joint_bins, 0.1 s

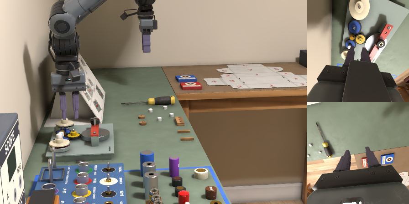R joints 38 57 -106 123 -43 -53 -44, 144 -229 183, 0 0 -100, 1 -100 0, 46. L joints 29 46 -62 67 -53 -25 8, 406 393 103, 1 0 -100, -99 -12 -1, 23. Torso joints 718. Base. Camera 268 1793 526, -7 -96 -27, -100 8 -2

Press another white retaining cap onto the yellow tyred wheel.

128 128 128 128 128 128 128 124 118 131 132 144 129 118 151 73 128 128 128 128
